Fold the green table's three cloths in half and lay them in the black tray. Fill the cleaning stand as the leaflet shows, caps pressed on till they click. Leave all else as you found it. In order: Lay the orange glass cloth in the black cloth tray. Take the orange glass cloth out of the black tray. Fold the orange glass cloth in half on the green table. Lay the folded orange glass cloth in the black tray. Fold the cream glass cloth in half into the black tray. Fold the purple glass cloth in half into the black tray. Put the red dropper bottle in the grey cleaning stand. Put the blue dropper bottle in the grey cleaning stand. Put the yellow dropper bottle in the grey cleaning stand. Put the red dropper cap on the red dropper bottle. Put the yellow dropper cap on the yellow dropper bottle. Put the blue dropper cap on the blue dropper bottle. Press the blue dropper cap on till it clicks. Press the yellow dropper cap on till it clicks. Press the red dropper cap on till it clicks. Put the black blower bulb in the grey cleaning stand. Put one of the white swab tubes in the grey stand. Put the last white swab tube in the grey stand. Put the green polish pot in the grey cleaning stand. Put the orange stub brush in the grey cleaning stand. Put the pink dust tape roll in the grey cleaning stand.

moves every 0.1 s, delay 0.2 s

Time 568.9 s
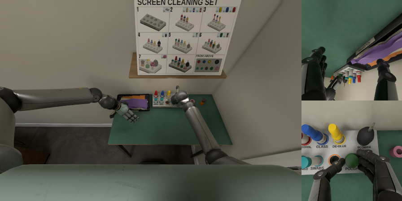C554 R553678379503586550600494504032t500475645i523521646m500525647r477522646e578631262 L467671348539589524447500585126t500575645i523426647m500426647r477426647e385566295 E500554

R501503499e499499502
R500502499
hold
hold
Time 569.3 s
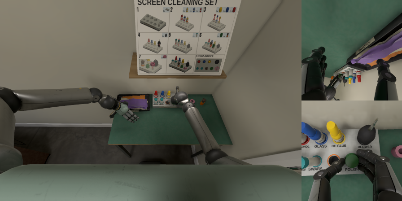C554 R553679379503586550600495504032t500475645i523521646m500525647r477522646e578631262 L467671348539589524447500585126t500575645i523426647m500426647r477426647e385566295 E500554

hold
Rt500501500m500499500
R501499499t500499500m500499500
Ri500501500m500501500r500501500
Rt500499500
Rt500499500i500502500m500502500r500502500
Rt500498500i500502500m500502500r500503500
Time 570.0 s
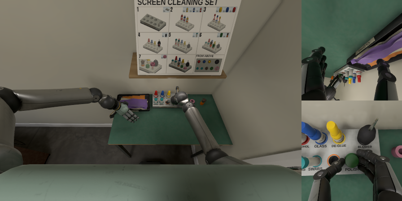C554 R553679379503586550600494504033t500474645i523521646m500525647r477522646e578631262 L467671348539589524447500585126t500575645i523426647m500426647r477426647e385566295 E500554

Rt500494500i500506500m500505500r500507500
Rt500495499i500506500m500503499
Rr500504500
hold
